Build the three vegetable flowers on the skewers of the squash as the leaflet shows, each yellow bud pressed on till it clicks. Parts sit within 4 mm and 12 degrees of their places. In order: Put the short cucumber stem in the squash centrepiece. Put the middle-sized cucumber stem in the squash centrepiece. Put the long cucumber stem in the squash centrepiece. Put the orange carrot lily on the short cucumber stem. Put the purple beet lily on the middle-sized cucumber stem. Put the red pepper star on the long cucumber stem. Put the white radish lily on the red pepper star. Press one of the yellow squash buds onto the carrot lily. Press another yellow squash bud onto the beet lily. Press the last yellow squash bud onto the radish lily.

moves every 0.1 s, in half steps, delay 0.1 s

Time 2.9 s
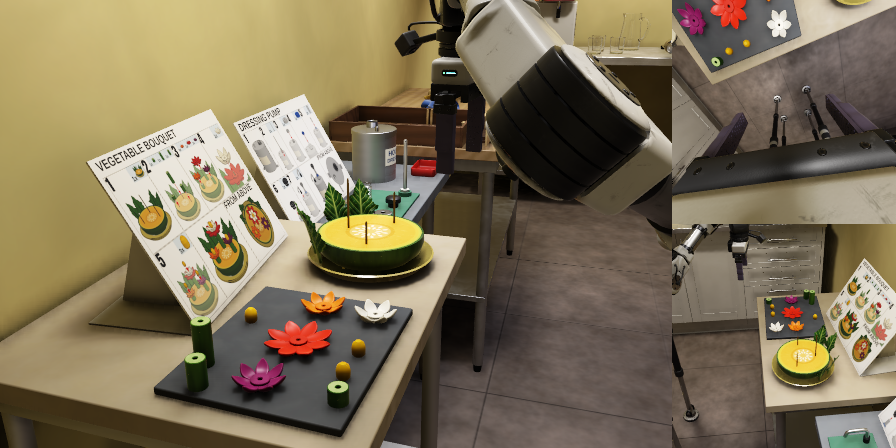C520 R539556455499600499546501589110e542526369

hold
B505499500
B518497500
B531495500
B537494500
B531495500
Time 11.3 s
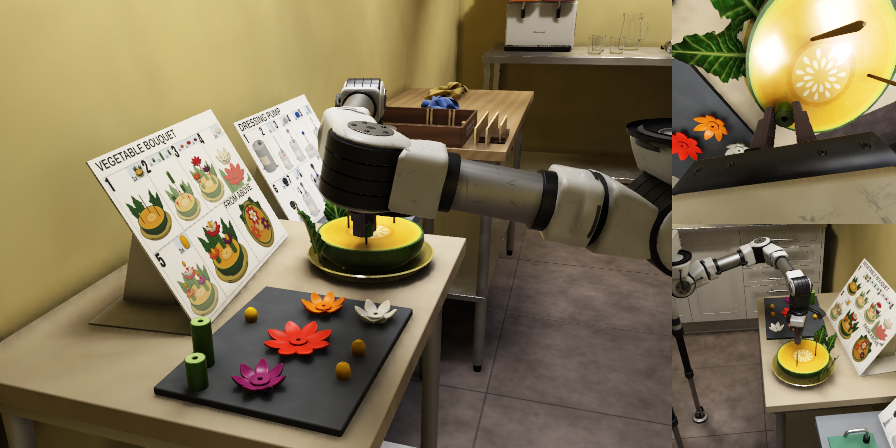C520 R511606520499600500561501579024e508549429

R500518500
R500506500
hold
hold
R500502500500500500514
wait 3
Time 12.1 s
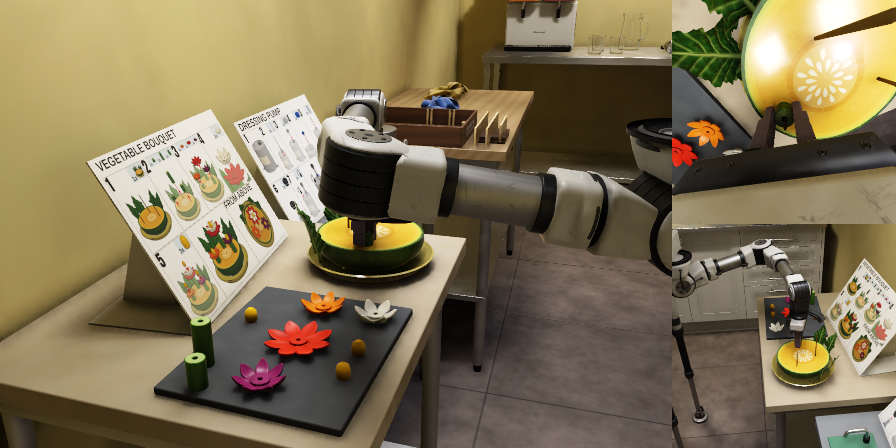C520 R511609520499600500561501579026e507551429

hold
hold
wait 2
R500466500500500500504
R497434495
R483426474
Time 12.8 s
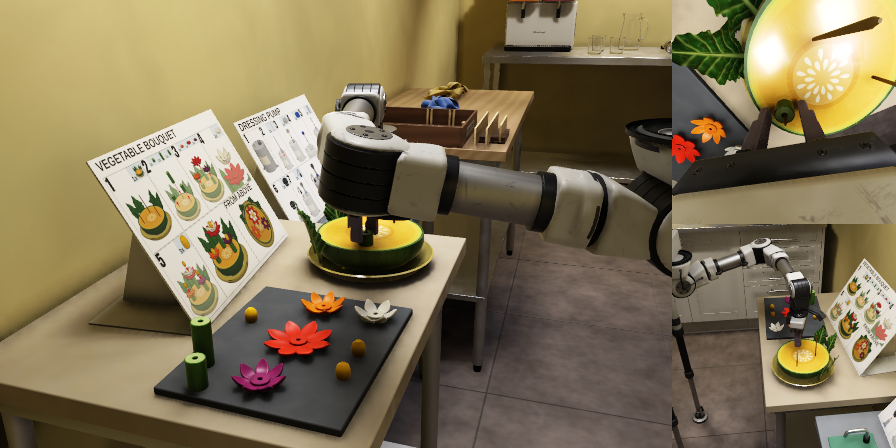C520 R511603519498600500561501579042e508548429

R467440447
R451470427
R443498415
R440512411
R442514411
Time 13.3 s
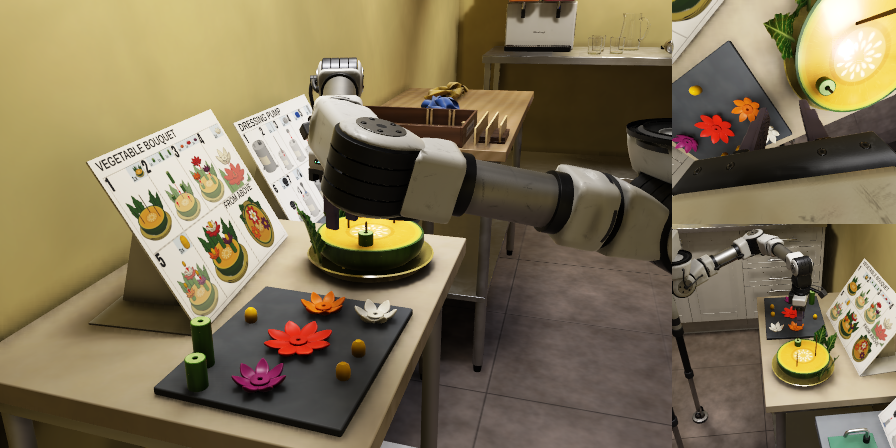C520 R498596500499600500561501579042e509547410

R442512411
R440512411
R440512411500500500500
R441512409
R441512409
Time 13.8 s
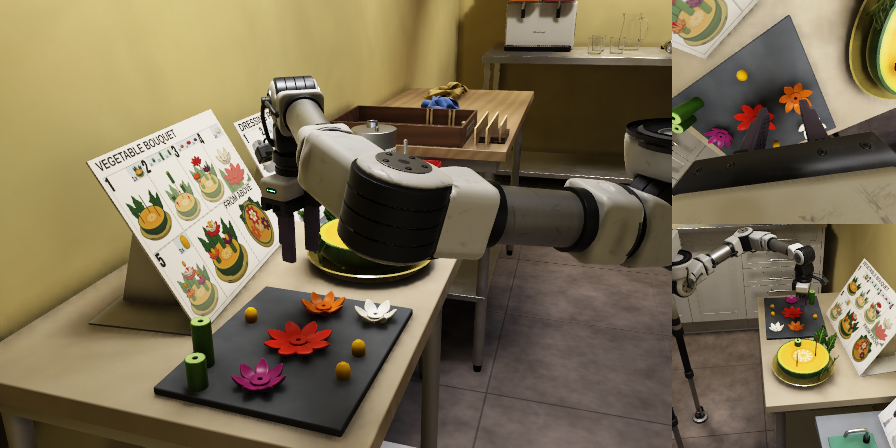C520 R484599478499600500561500579042e513550394

R442512411
R442512411500500500500
R440512411
R440510411
R440510411
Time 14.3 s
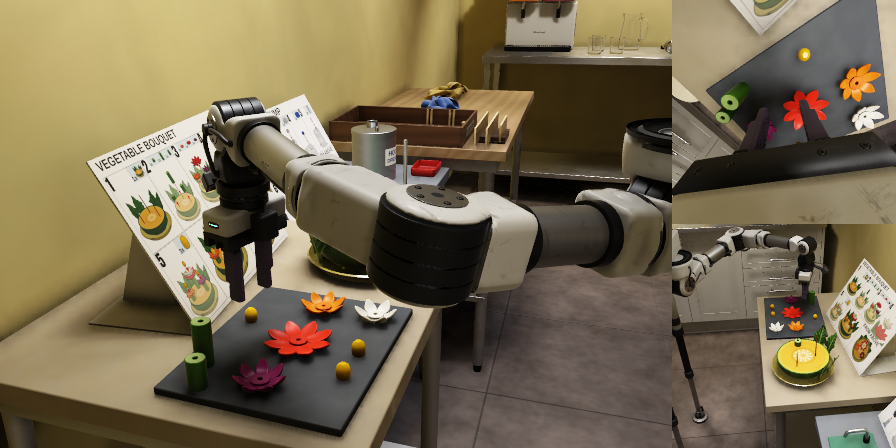C520 R466602451500600500561500579042e520554378

R440512411
R443514415
R457522435
R474528459
R488520481
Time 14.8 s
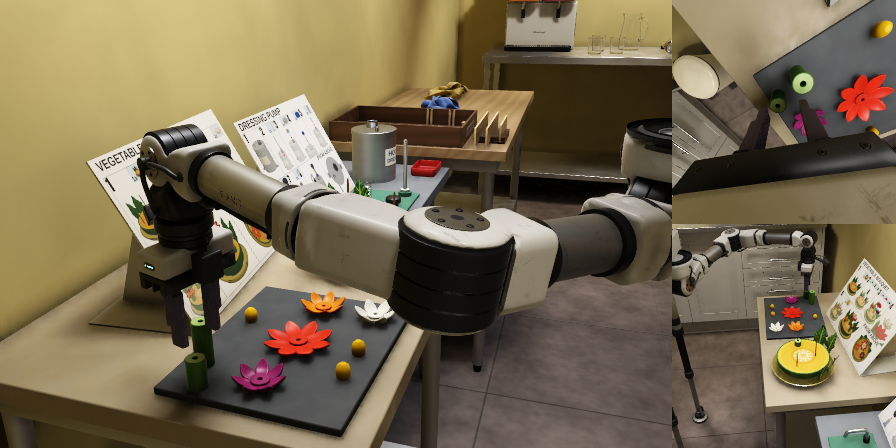C520 R454607432500600500561500579042e522556374

R495508495
hold
hold
hold
R502500500500492500500
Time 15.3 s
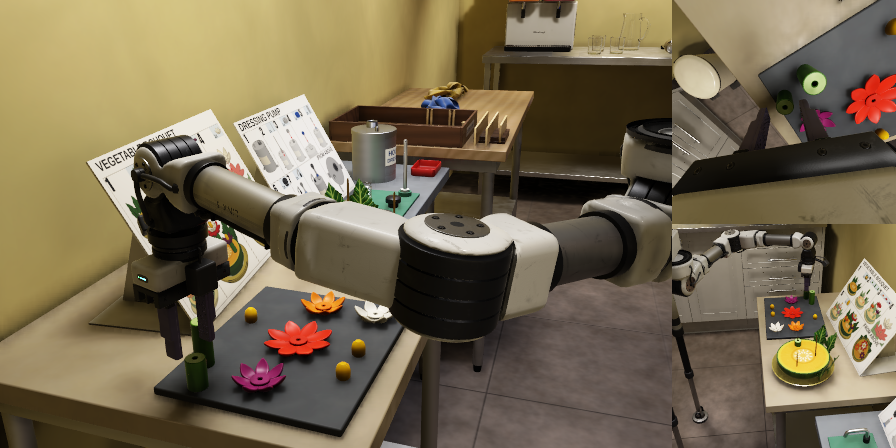C520 R453609431500600500561500579042e523558373

R502502498500482500500
R502504498500478500500
R502508500500480500500
R500520500502486500500
R500534500502492500500
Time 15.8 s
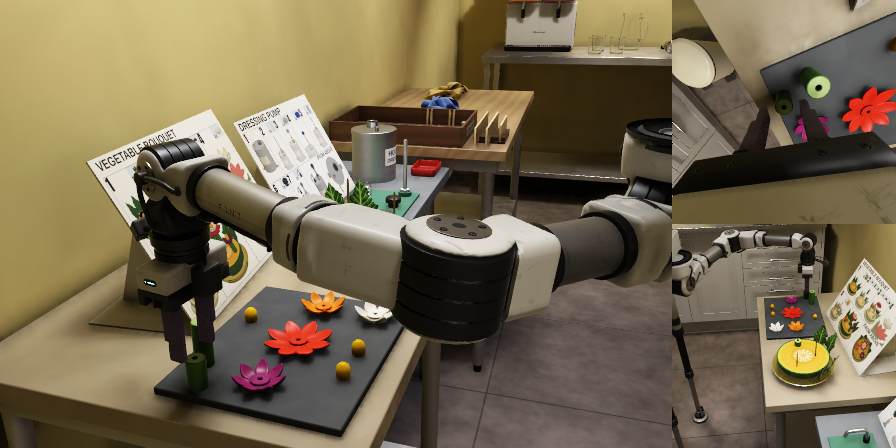C520 R454611431500600500547500588042e523559372

R500542500
R500540500
R500524500
hold
hold
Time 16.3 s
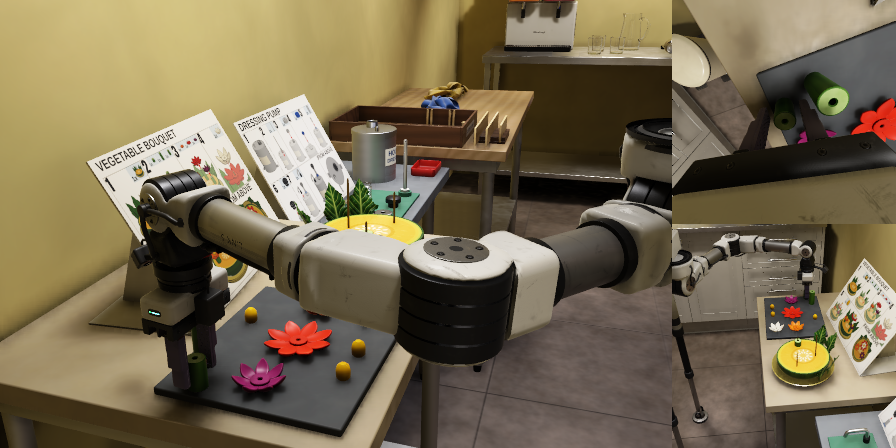C520 R454619431500600500546500589042e523563372

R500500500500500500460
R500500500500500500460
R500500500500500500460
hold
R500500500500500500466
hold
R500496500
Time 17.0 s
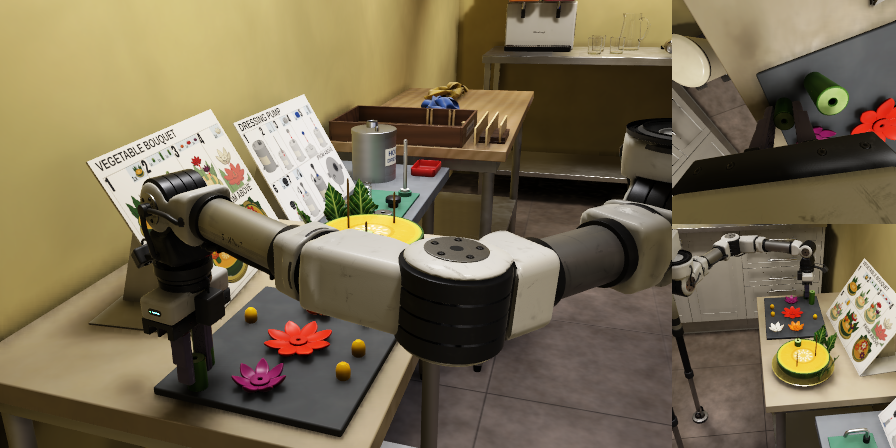C520 R454619431500600500546500589025e523563372

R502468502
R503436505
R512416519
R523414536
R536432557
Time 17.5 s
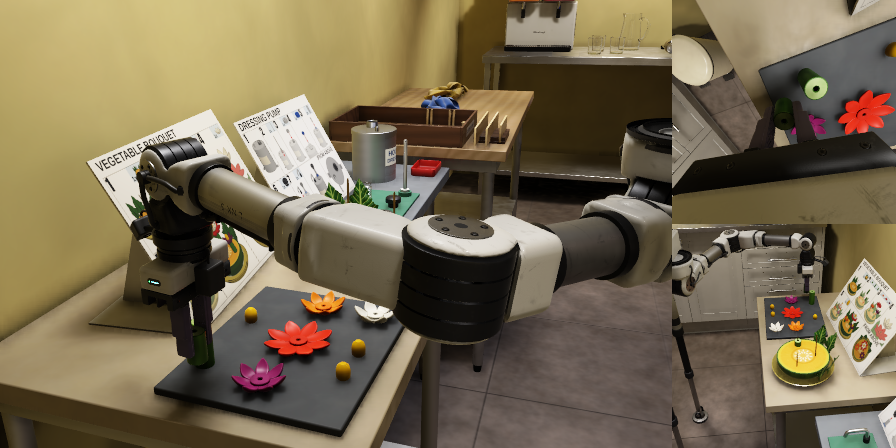C520 R455607433499600501546500589025e523557373

R547452574
R552472586
R556484589498502498500
R558488589
R558490589
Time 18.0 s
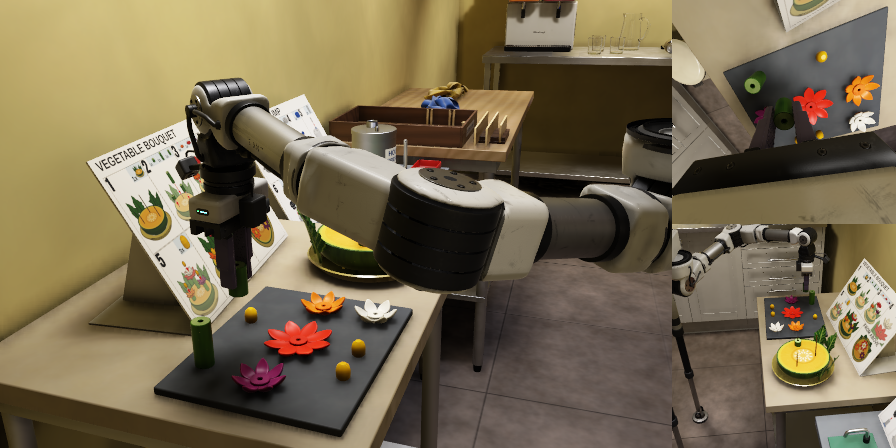C520 R468594455500600499547501588024e519548382

R558490589
R556490589
R555488590
R555488590
R556490589
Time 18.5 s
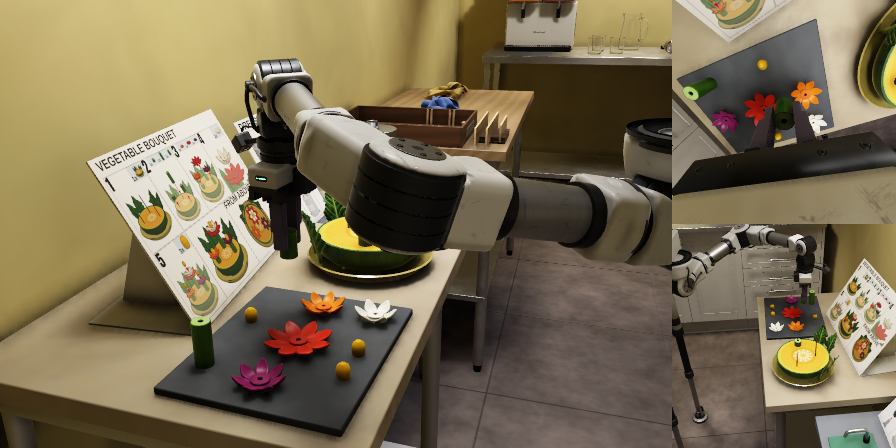C520 R482592477499600500547501588024e514545393

R556490589
R558490589
R556490589
R555488590
R555488590500500500500
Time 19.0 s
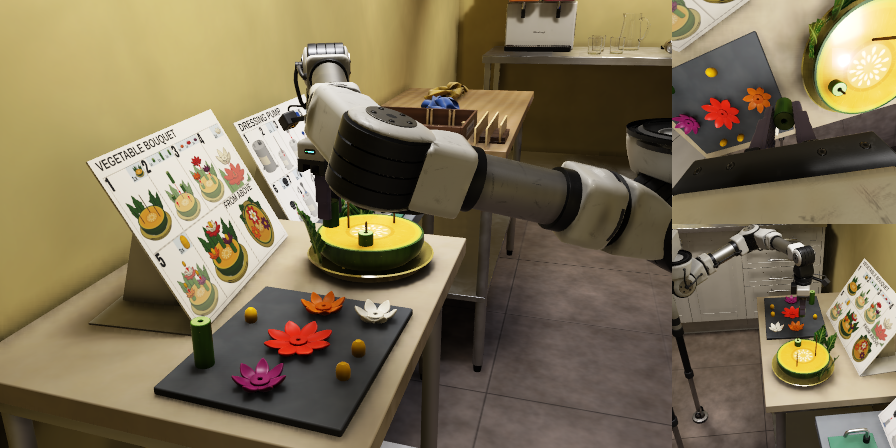C520 R498589501499600500547501588024e510542412

R558488589
R556490589
R556490589
R556488589500500500500
R556488589
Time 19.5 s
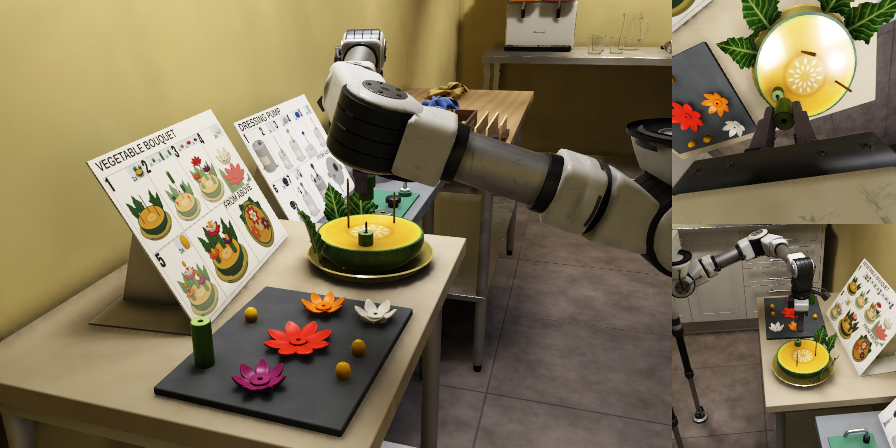C520 R513586526499600499547501588024e511539436

R552492586
R540506567
R527518543
R512516519
hold
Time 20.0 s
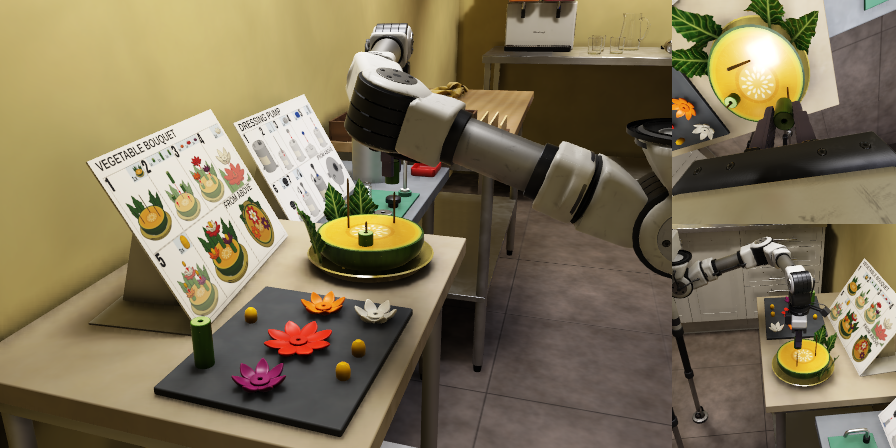C520 R525586545499600499547501588024e516539456

hold
hold
hold
R500514500
R502528498500500502500
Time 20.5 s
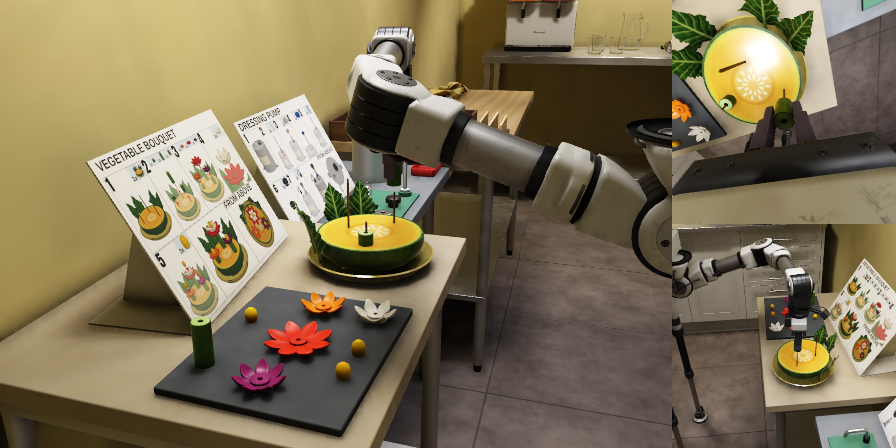C520 R526587546499600500547501588024e516539456

R500538498
R500544500
R500556500
R500562500
R498552500
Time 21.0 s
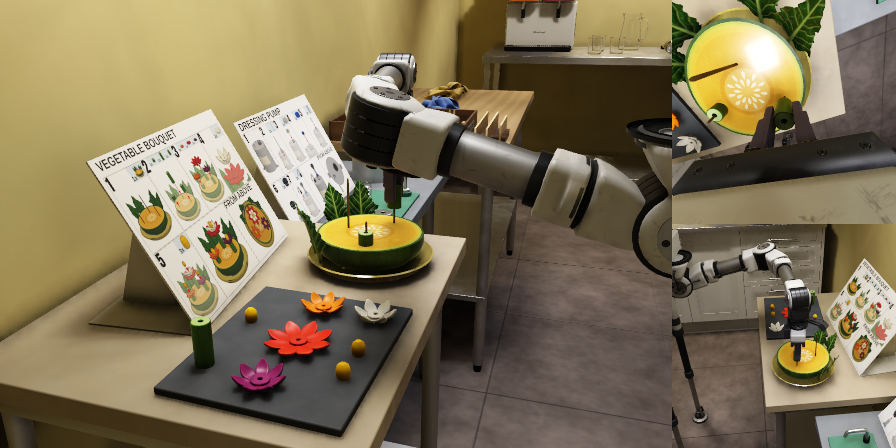C520 R526600546498600499547502588024e514544456

R498536500
R500518500
hold
hold
R500502500500498500514
hold
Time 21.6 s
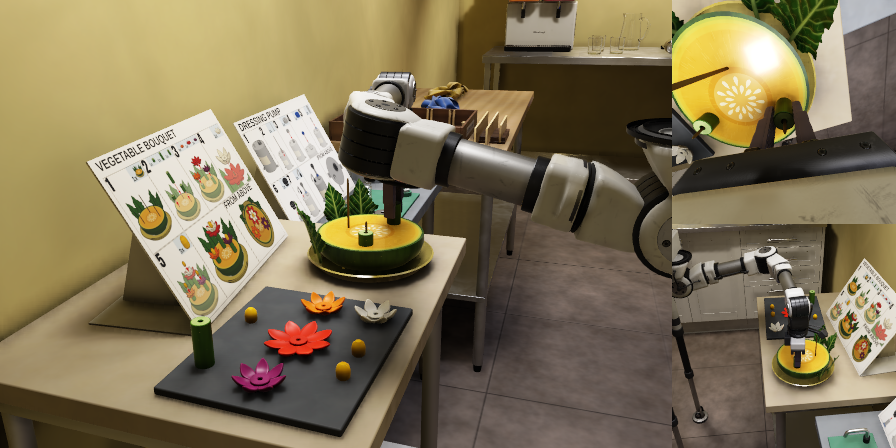C520 R526606546498600500547501588024e513548456

hold
hold
hold
hold
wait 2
R500468500500502500504
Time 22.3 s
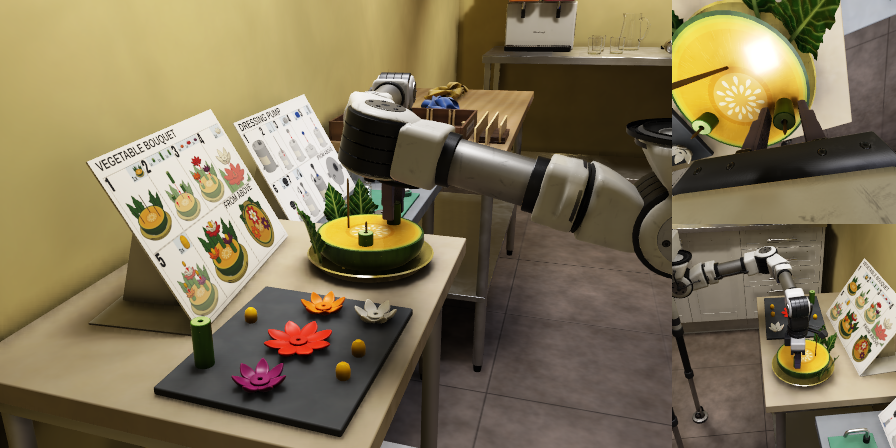C520 R526606546498600500546501589038e513548456

R498434498
R489416483500500500500
R475420466
R458448441
R445482424500498500500
